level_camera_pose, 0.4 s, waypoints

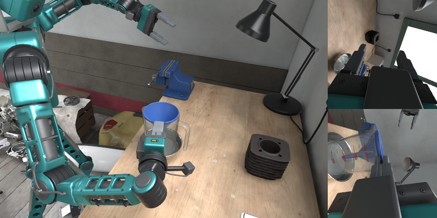R -6 431 511, 7 -1 100, 0 -100 -1, 5. L 22 277 889, 80 39 -45, 34 -92 -20, 70. Camera 600, 1 58 81, 100 -2 0
R499608378507499600500400499005 L506569472580539455534408480070

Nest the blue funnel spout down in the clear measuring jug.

R499608378507499600500400499024
